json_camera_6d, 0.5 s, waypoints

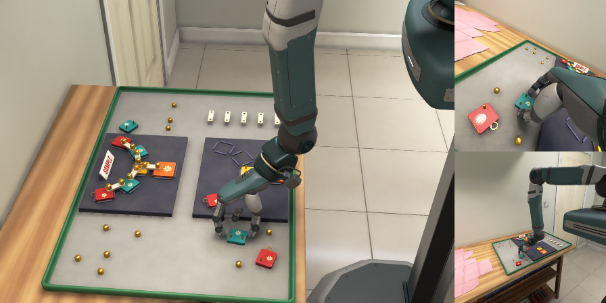R 19 164 1214, -1 94 35, -100 -3 5, 26, tips 15 18 124, 15 76 125, 6 43 75. Base. Camera 945, -1 -75 -66
{"arm": {"position": [0.019, 0.164, 1.214], "rotation": [-0.060, 0.349, -0.935, -0.998, -0.031, 0.052], "gripper": 0.026, "thumb": [0.015, 0.018, 0.124], "index": [0.015, 0.076, 0.125], "middle": [0.006, 0.043, 0.075]}, "base": [0.000, 0.000, 0.000]}

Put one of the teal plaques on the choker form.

{"arm": {"position": [0.019, 0.165, 1.216], "rotation": [-0.060, 0.349, -0.935, -0.998, -0.031, 0.052], "gripper": 0.020, "thumb": [0.015, 0.023, 0.124], "index": [0.015, 0.072, 0.125], "middle": [0.006, 0.044, 0.075]}, "base": [0.000, 0.000, 0.000]}
